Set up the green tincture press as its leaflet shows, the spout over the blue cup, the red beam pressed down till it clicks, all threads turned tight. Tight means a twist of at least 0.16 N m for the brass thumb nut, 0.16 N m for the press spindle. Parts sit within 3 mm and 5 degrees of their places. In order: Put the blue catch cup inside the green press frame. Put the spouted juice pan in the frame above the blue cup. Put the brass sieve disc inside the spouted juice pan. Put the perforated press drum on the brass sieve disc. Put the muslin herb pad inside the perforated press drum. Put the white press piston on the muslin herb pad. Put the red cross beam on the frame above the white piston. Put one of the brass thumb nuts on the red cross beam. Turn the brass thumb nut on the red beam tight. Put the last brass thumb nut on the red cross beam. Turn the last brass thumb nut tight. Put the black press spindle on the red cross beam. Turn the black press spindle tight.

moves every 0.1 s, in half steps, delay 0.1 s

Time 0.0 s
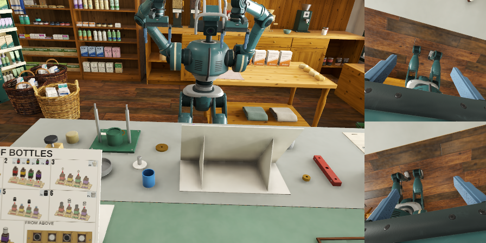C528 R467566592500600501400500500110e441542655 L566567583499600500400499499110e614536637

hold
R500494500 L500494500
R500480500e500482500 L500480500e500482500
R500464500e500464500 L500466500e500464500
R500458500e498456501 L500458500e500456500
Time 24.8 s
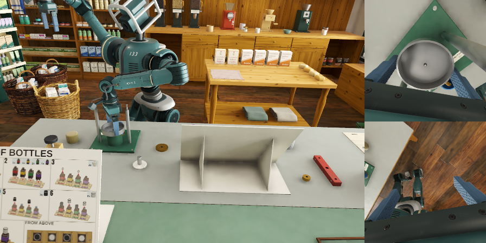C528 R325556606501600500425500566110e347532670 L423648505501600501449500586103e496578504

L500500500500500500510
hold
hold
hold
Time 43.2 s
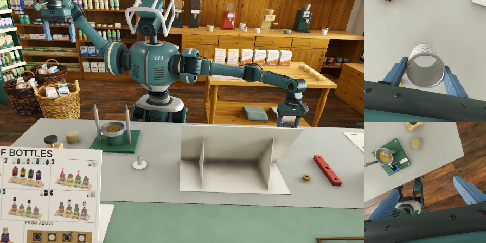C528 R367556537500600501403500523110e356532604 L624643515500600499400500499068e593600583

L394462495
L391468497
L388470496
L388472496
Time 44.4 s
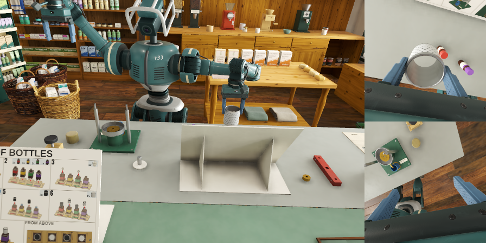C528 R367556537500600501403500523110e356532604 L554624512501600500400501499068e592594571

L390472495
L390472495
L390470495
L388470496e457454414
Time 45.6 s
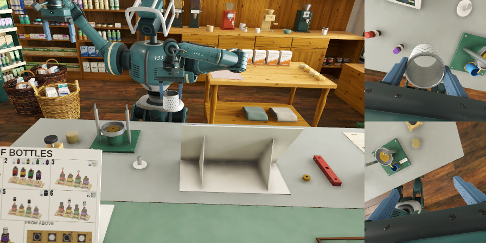C528 R367556537500600501403500523110e356532604 L484606508500600500400500499068e555567523

L390470495e399462464
L392470494e396466472
L392470494
L392472494
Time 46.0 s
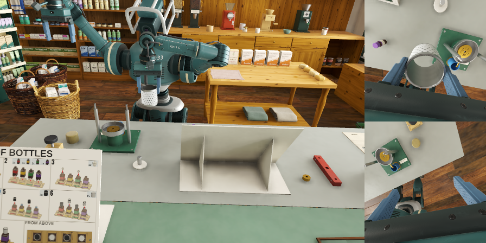C528 R367556537500600501403500523110e356532604 L460600506500600500400500499068e533560516

L392472494
L392474494
L396486494e397486509
L407504493
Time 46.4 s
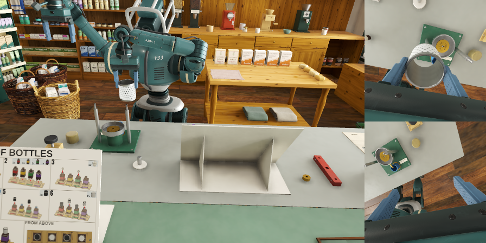C528 R367556537500600501403500523110e356532604 L437596505500600500400500499068e509556516

L426526495
L444546495
L462568495
L478586496
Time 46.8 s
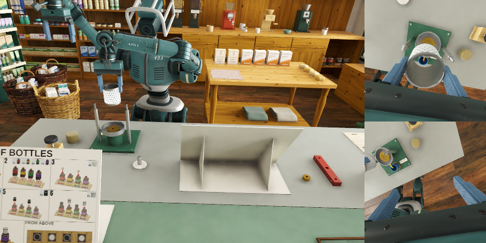C528 R367556537500600501403500523110e356532604 L424605505500600500400500499068e497561516

L490598498
L497596499
L502576499
L503548501
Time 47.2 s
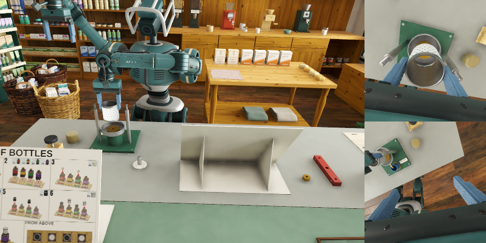C528 R367556537500600501403500523110e356532604 L423625504500600500400500499068e497570512

L500522500
hold
L500498500
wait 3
L503506501
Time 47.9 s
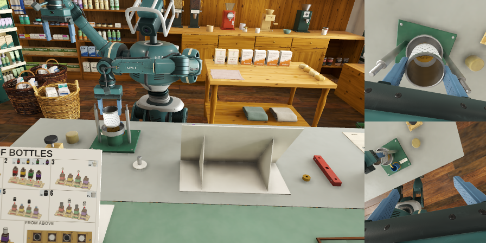C528 R367556537500600501403500523110e356532604 L423628504500600500400500499068e497572512

L504516503498500501500
L504524503
L501524502498500501500
L500524500
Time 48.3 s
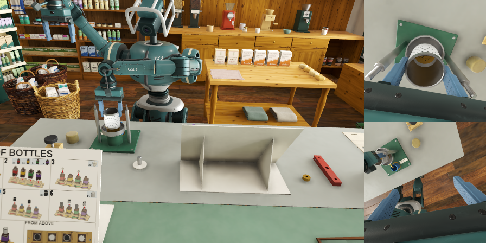C528 R367556537500600501403500523110e356532604 L423632505499600499400499499068e498574511

L500522500
L500518500
L500512500
L500506500
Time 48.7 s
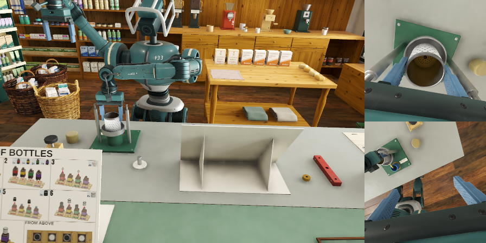C528 R367556537500600501403500523110e356532604 L423637505499600498400499499068e498576511

hold
hold
L500502500500500500511
L501500502
hold
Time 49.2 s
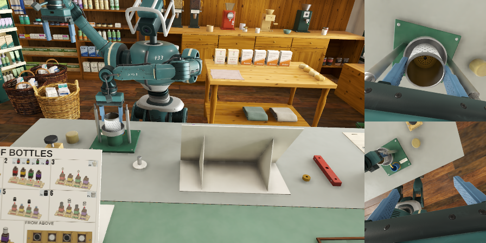C528 R367556537500600501403500523110e356532604 L423637505499600499400499499074e498576511

L500498500
hold
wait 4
R500500500499502498500
R502500499496504496500
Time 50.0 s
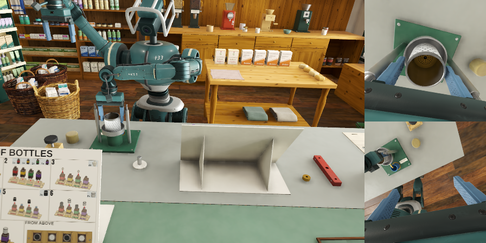C528 R367556537500600501403500523110e356532604 L423636505499600498400499499079e498576511

R502500499492508493500
R504500498490512489500e493504517
R505498497487514484500
R507496496486518480500e489508528
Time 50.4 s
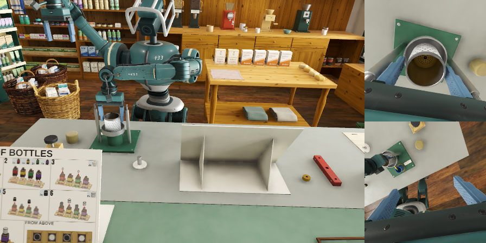C528 R368556536507600494405508530110e354533608 L423636505499600498400499499079e498576511

R507494496484520477500e487510531
R511492495481524471500e484514535
R512488494480528465500e481518539
R514482493479530459500e480522541
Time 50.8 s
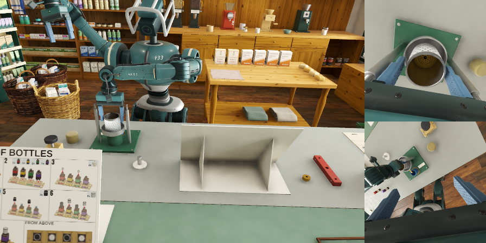C528 R370554535523595479415530542110e351536615 L423637505499600498400499499079e498576511

R514476493479532454500e477528543
R516470492480534447500e477532543
R516460492483534439500e474536542
R514452493485534431500e474542542
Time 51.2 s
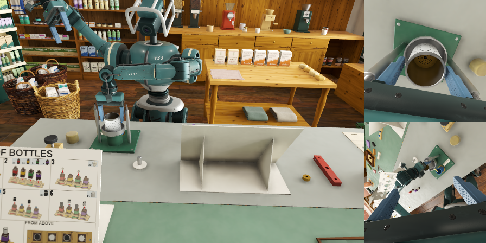C528 R373549533547577457444563553110e346543624 L423637505499600498400499499079e498576511

R511444495486534424500e472548541
R504436496490532418500e472556539
R497428499495528411500e471560532
R490424503500522402500e471564528
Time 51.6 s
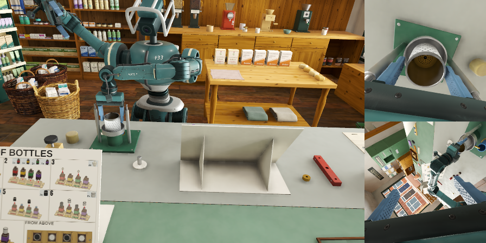C528 R375536532568538438502584554110e340554632 L423637505499600498400499499079e498576511

R482420505505516394500e471568522
R471422505511510389500e471574513
R460424505516502385500e473574505
R447426506518494381500
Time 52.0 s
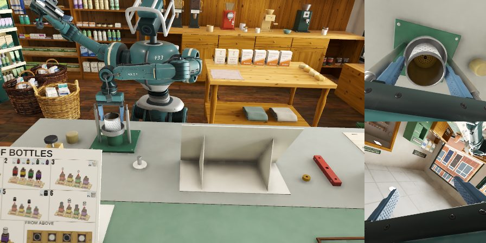C528 R370519533570485430566551555110e334569635 L423637505499600498400499499079e498576511

R436430506522486379500
R428436503524478378500
R421448499525472377500
R421462495525464377500
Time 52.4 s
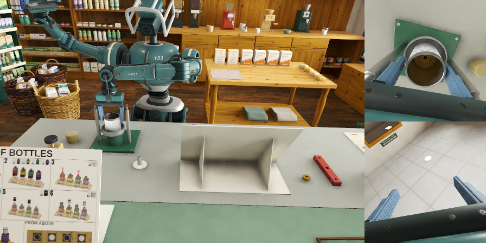C528 R356505534544443430570473566110e330581633 L423636505499600498400499499079e498576511

R430478486526456379500
R442496473529450380500e486544449
R460510464533444383500e491536446
R480516465533440383500e491524446 Le498498501
